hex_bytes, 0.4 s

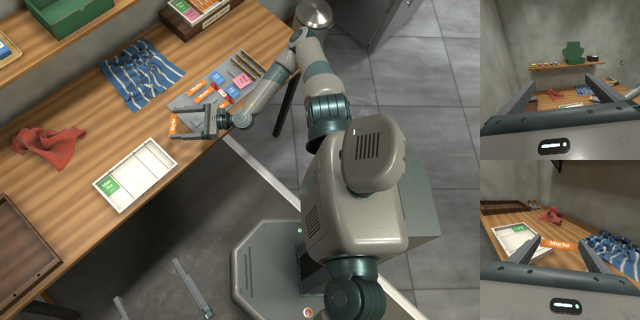R -138 1371 745, -97 25 3, 3 0 100, 98. L -122 908 114, -55 7 83, 83 -11 55, 128. Base. Camera 1496, 7 91 40, 100 -8 0

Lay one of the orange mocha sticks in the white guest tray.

87A53BAC0B5A7427134067FF7FC800800800800000800800800
